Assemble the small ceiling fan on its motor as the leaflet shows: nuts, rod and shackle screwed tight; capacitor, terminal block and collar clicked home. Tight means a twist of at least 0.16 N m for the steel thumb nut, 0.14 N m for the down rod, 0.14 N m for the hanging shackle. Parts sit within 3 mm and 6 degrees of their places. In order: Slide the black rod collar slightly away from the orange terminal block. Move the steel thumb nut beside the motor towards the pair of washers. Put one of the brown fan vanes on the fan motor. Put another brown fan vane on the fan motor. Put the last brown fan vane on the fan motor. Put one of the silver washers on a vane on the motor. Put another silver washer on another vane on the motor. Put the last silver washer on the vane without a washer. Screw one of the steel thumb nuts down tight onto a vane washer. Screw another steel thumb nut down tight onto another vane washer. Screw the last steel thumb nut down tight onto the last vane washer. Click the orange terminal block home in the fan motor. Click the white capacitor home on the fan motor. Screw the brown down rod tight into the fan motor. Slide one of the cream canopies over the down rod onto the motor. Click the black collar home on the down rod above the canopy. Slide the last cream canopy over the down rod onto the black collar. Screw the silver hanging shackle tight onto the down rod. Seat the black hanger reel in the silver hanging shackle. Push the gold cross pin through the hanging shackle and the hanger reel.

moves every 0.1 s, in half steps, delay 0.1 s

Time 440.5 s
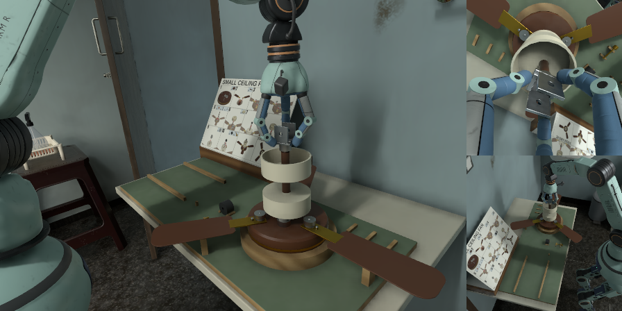C521 R521545397500600500429500570036t500474646i523513646m478513646e441452384

R500500500500590500500
R500500500500602500500t500509497i489495495m511494495
R499498502500604500500t500510497i487494495m513493495
R499498502500602500500t500511496i485493494m514492494
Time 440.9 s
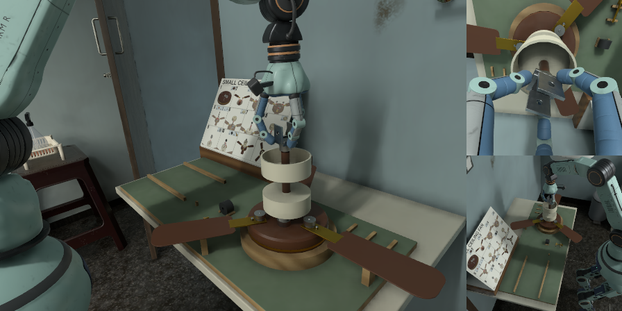C521 R521545397500600500487500599035t500475646i523513646m478513646e441452384

R500500500500604500500t500512495m515492493
R500500500499604502500
R502498501499604502500
R502498501498604499500
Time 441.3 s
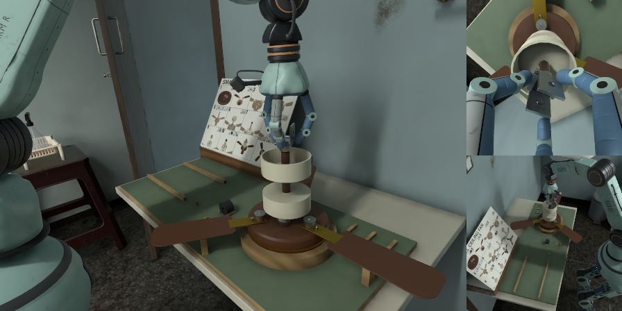C521 R521545397500600500561500580035t500475646i523513646m478512646e441452384

R499500502498604499500
R500498500500602500500
R502498501500602500500
R502500501498604499500
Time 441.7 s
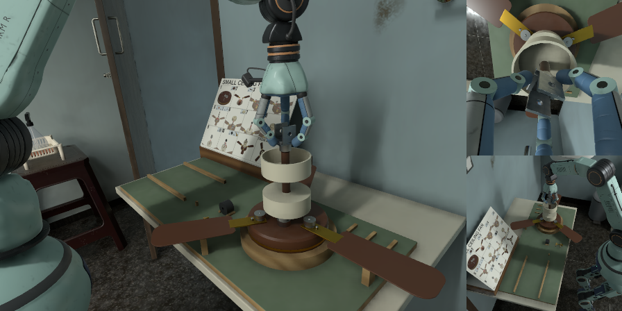C521 R521545397500600500599500514034t500475646i523512646m478512646e441452384

R500498500498604499500
R500498500500604500500
R500500500500604500500t500511496i484494494
R500498500500604500500
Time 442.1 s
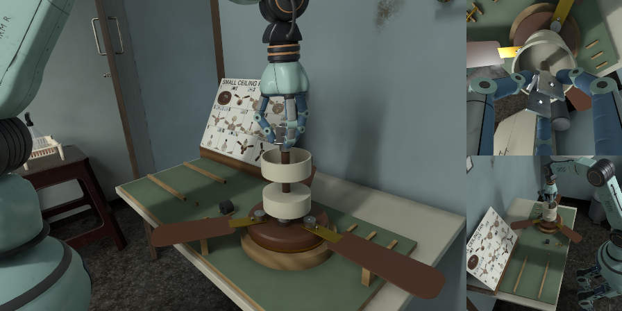C521 R521545397500600500580500441034t500475646i523512646m478512646e441452384

R500498500500604500500
R500500500498604499500
R500500500498604499500
R500498500500604500500
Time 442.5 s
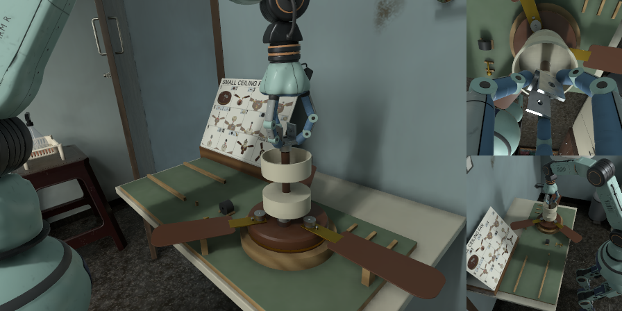C521 R521545397500600500516500401034t500475646i523513646m478512646e441452384

R500498500500604500500
R498500499499602502500
R498500499499604502500
R500498500500606500500
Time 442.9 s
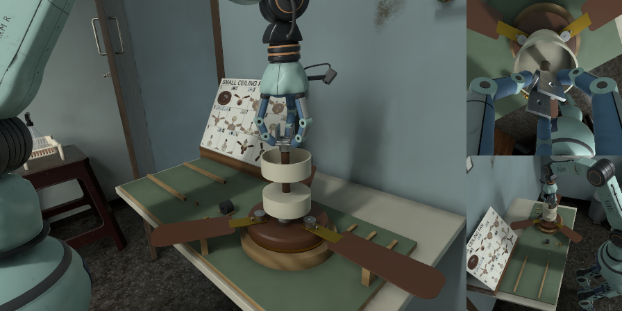C521 R521545397500600500434500425034t500475646i523513646m478512646e441452384

R498498499498596499500
R497498500500558500500
R499498502500522500500
hold
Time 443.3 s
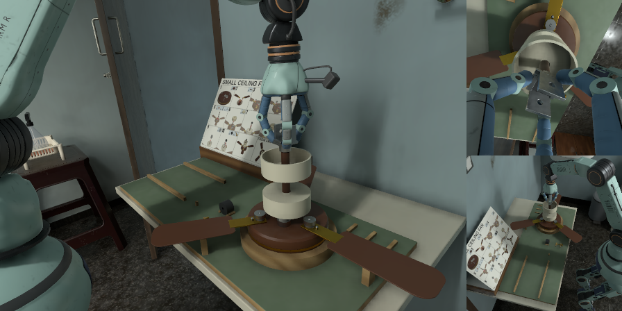C521 R521545397500600500408500462034t500475646i523513646m478512646e441452384

hold
R498500499500496500500t500508497i487496495m512495495
R498500499500494500500t500503499i496499499m504498499
R499498502500492500500t500499500i501500500m499501500
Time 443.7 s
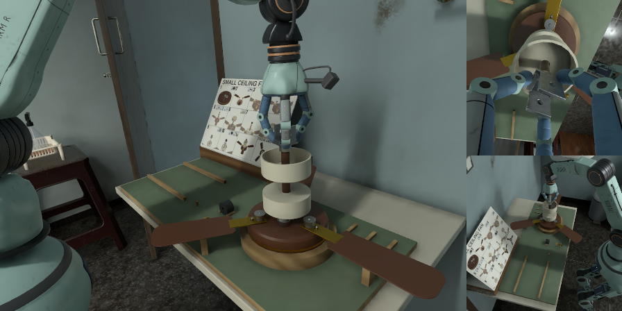C521 R521545397501600500408501461035t500475646i523513646m478512646e441452384

R499498502500486500500t500497500i503501500m498502500
R497500500500476500500t500495500i504502500m496503500
R498500499502462501500t500488500i510506500m490507500
R500500500502434501500i508505500
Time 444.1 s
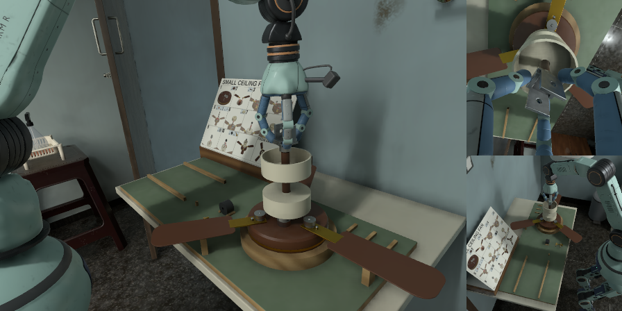C521 R521545397500600500417500444046t500469646i528516646m473515646e441452384

R500500500500410500500t500493500m494504500
R500500500500400500500
R500500500500398500500
R500500500500398500500
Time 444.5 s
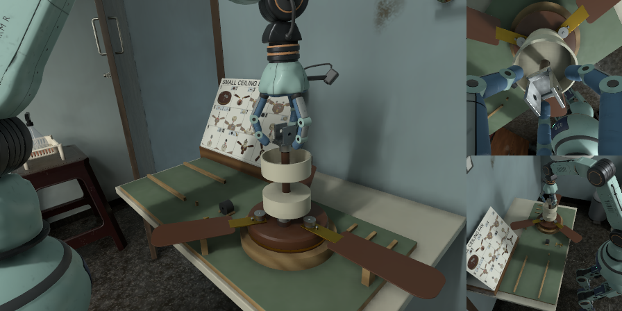C521 R521545397500600500465500406060t500462646i533519646m467519646e441452384

R500500500500398500500
R500500500502398501500
R500500500502396501500
R501500498500398500500
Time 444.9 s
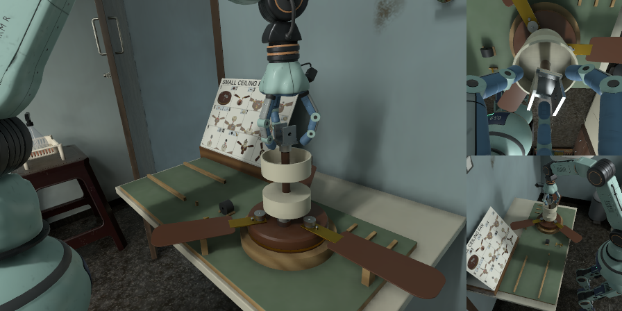C521 R521545397500600500540500408060t500462646i533519646m467519646e441452384

R500500500500396500500
R500500500502398501500
R500500500502398501500
R502500501500398500500
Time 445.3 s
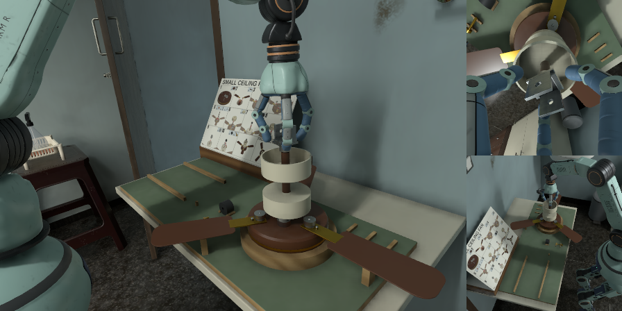C521 R521545397500600500596500471060t500462646i533519646m467519646e441452384

R502500501500396500500
R500500500502398501500
R498500499502398501500
R500500500500396500500
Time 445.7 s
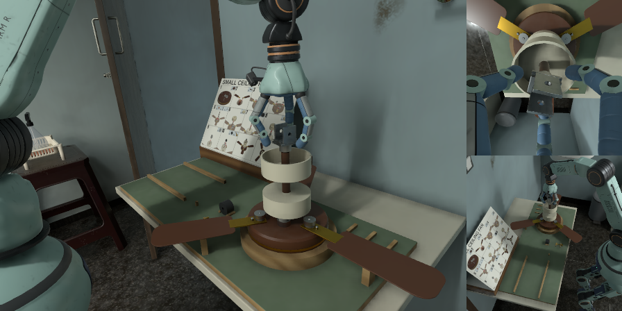C521 R521545397500600500593500537060t500462646i533519646m467519646e441452384

R500500500500396500500
R500500500500398500500
R500500500502398501500
R500500500502396501500
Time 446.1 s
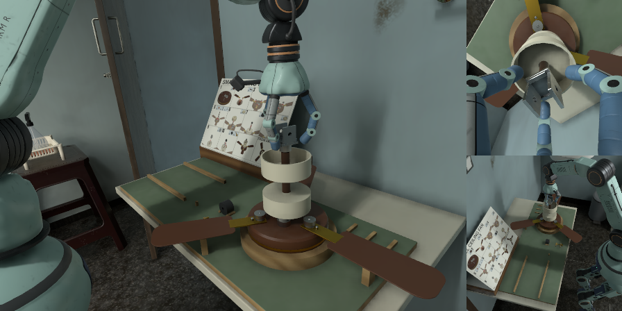C521 R521545397500600500541500591060t500462646i533519646m467519646e441452384

R500500500500396500500
R500500500500398500500
R500500500500398500500
R500500500500398500500
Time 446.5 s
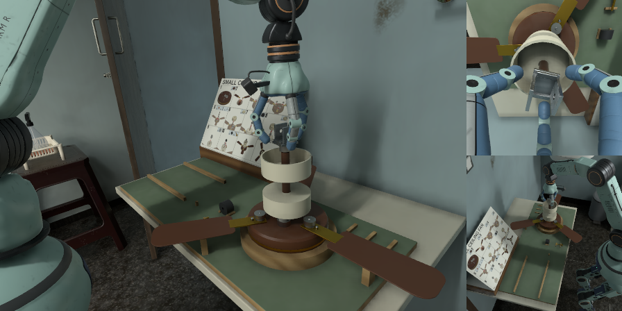C521 R521545397500600500457500590060t500462646i533519646m467519646e441452384

R500500500502404501500
R500500500502440501500
hold
hold
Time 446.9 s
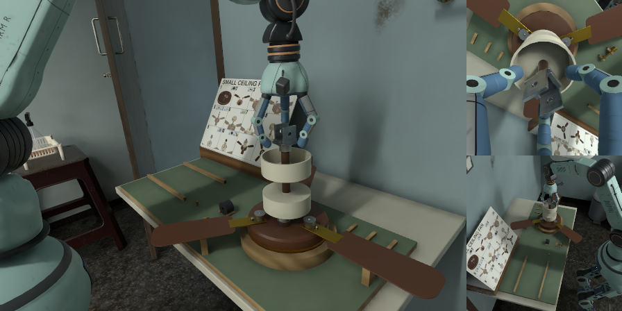C521 R521545397500600500421500561060t500462646i533519646m467519646e441452384

hold
Rt500511500i490494500m510494500
hold
Rt500511500i490494500m510494500
Rt500502499i498499499m502499499
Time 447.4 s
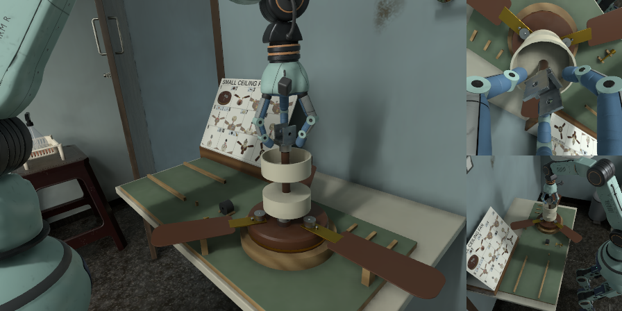C521 R521545397500600500421500561042t500471646i526515646m475515646e441452384

R500500500500502500500t500506498i493496497m507496497
Rt500510496i488493494m513492494
R500500500500504500500t500513496i485492494m516491494
R500500500500510500500
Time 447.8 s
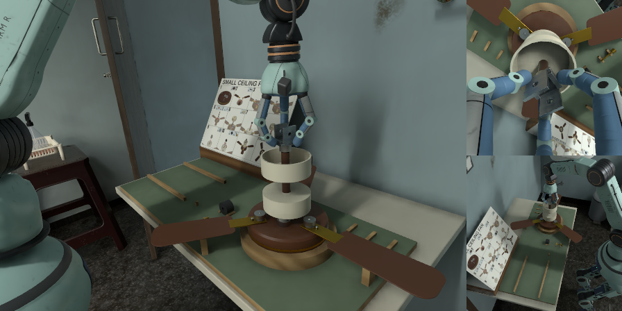C521 R521545397500600500422500562035t500474646i522512645m478514645e441452384

R502500501500520500500m513491494
R502500501500536500500m513490494
R500500500498566499500t500507497i492496497m507492496
R500500500498592499500t500508497i490495496m509491496
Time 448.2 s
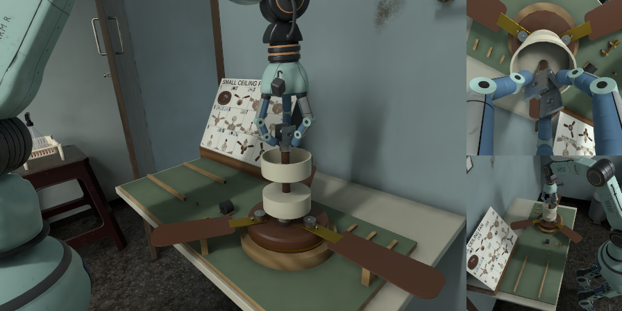C521 R521545397500600500444500583035t500474646i522512645m478514646e441452384

R500500500500602500500t500507497i491496497m508492496
R501500498500604500500t500509497i489495496m510491495
R501500498500606500500t500511496i488494495m512490494
R500500500500606500500i487493495m513490494
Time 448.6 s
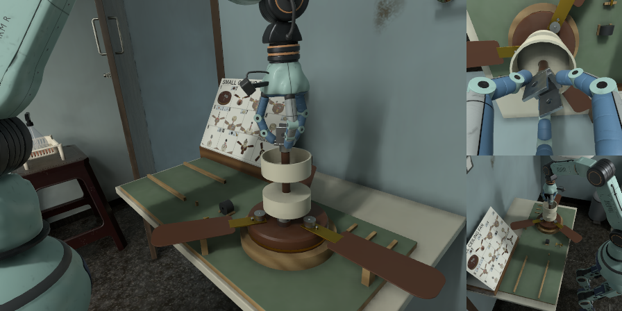C521 R521545397500600500518500598035t500474646i522512645m478513646e441452384

R500500500500608500500
R500500500499608502500
R500500500499608502500
R500500500498606499500
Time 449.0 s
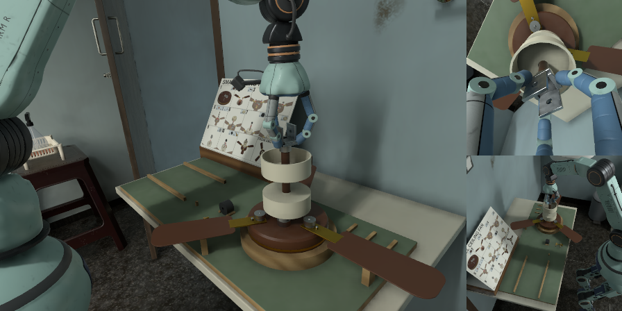C521 R521545397500600500578500563034t500474646i521512645m478513646e441452384

R498500499498606499500
R498500499500606500500
R498500499500606500500m513489494
R498500499500608500500
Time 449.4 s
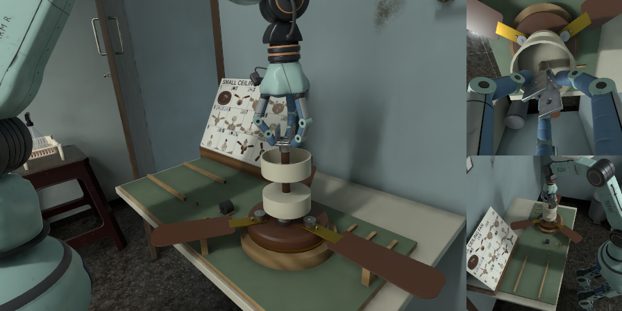C521 R521545397500600500599500489034t500474646i521512645m478513646e441452384

R498500499500608500500
R499500502499606502500
R499500502499606502500
R499500502500608500500
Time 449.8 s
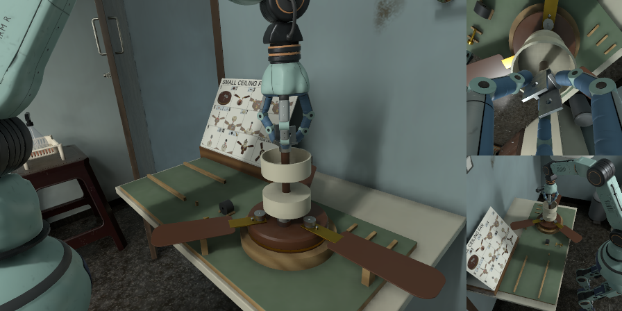C521 R521545397500600500561500421034t500475646i521513645m478513646e441452384

R497500500498606499500
R499500502498600499500
R499500502500572500500
R499500502500542500500i487493494m512487493
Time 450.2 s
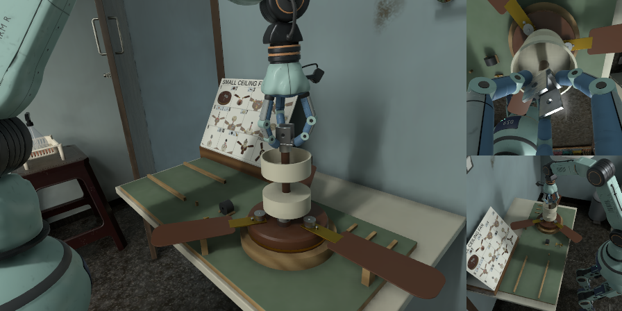C521 R521545397500600500490500400034t500475646i522511645m478515646e441452384

R499500502500528500500
R499500504500526500500i486496494m510485493
R499500504500526500500
R500500503500524500500i485498494m510484493
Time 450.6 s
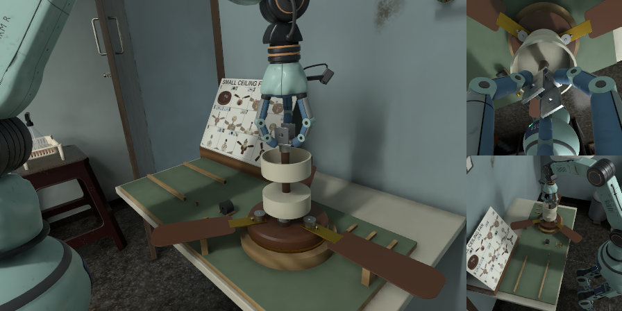C521 R521545397500600500469500405034t500475646i522510645m479515646e441452384

R500500503500520500500
R499500504500514500500i485499495m509483493
R499500504500510500500
R499500504500508500500
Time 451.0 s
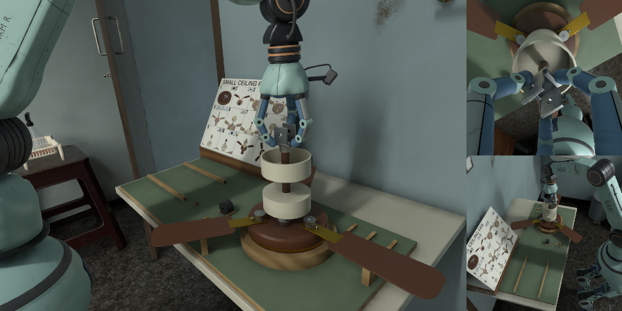C521 R521545397500600500457500410034t500475646i522510645m479515646e441452384

R499500504500508500500
R499500504500508500500i485500495m509482493
hold
hold
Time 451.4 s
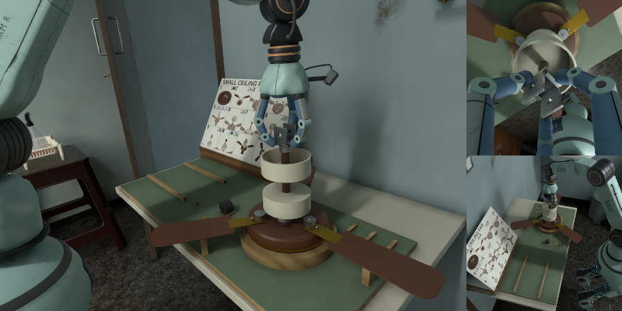C521 R521545397500600500452500412034t500475646i522511645m478515646e441452384

R499500504500508500500
R499500504500512500500
Ri485500495m509481493
hold
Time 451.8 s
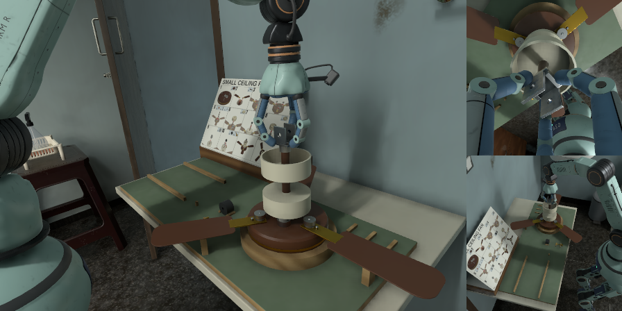C521 R521545397500600500448500415034t500475646i521511645m478515646e441452384

hold
R499500502
hold
hold
hold
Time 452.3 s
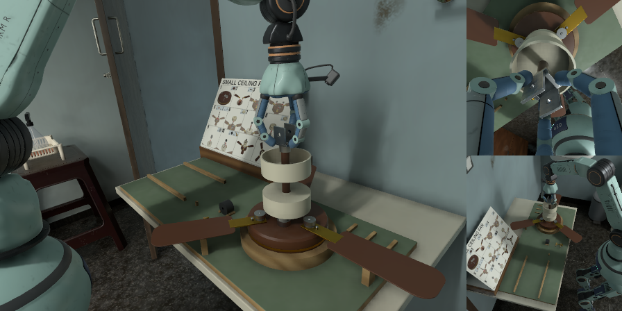C521 R521545396500600500448500415034t500475646i520512645m477514646e441452384

R499500504502492501500t500506497i492499497m506490496
R499500504502484501500t500501500i499500500m501498500
R499500504503488500500t500498500i502501500m499501500
R499500504501494498500t500496500i504501500m497502500
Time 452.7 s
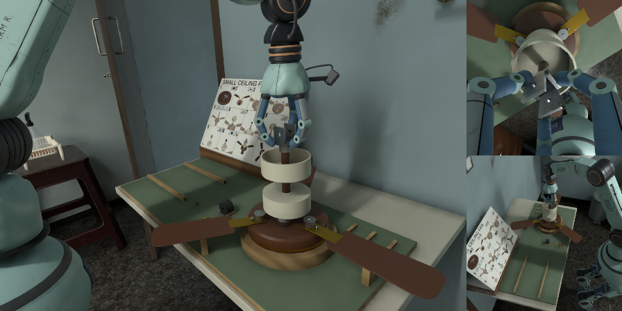C521 R521545397500600501454500411036t500474646i522513645m476515646e441452384

R497500503500498500500t500492500i507503500m494503500
Rt500492501i508504501m492503500
R502500501t500495501i507504501m495502500
R503494500t500500501i502501501m500499500
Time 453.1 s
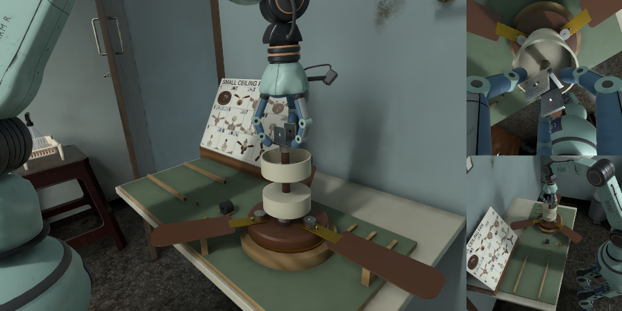C521 R521545397500600501455500411052t500466647i529517646m470518646e441452384

R500470500t500504499i495497499m506496499
R496442502500498500500t500504500i497498500m504498500
R482426513500490500500t500503499i497499499m503499499
R466428529500482500500t500506498i494497498m506497498
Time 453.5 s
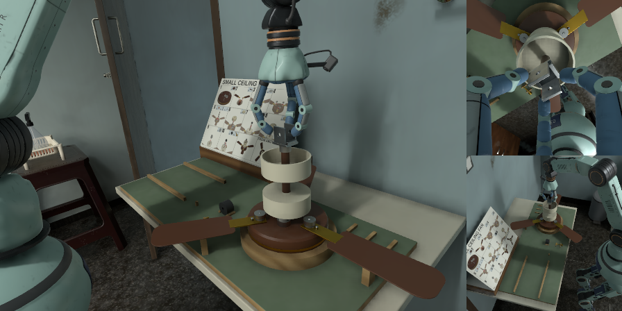C521 R520535398500600501457501410045t500469646i527515646m474515646e437449383

R440474552500468500500t500501500i498499500m502499500
R423528564499456502500t500503499i495497499m505497499
R428568560499446502500t500497502i503502502m497501502
R440596552502440501500t500498501
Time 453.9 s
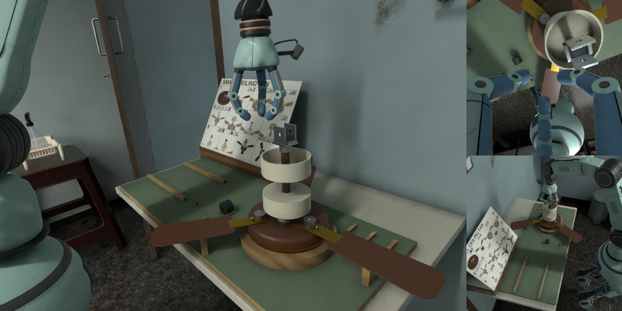C521 R506538410500600500487500401037t500472646i523513645m478513645e428445386

R453610539502438501500m496502501
R462616531502438501500
R463618530502440501500
R463620530502442501500
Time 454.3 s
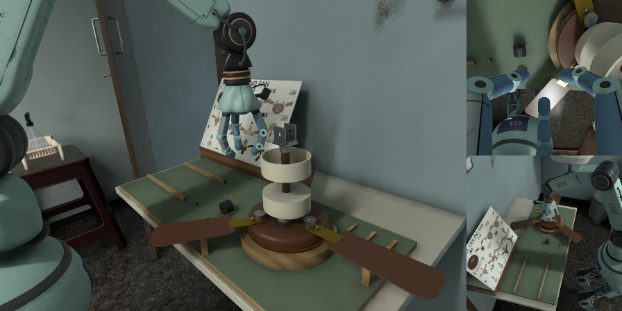C521 R496563418499600500533500406044t500470647i526515647m474515646e432449391

R469610526501450498500
R471602523501458498500
R477580520503470500500
R483558515503480500500
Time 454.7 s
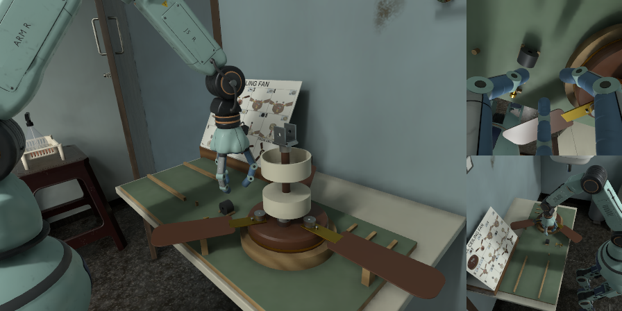C521 R490586424499600500563500422044t500470647i526515647m474515646e440456399

R489532507500488500500
R496510502500496500500
hold
hold
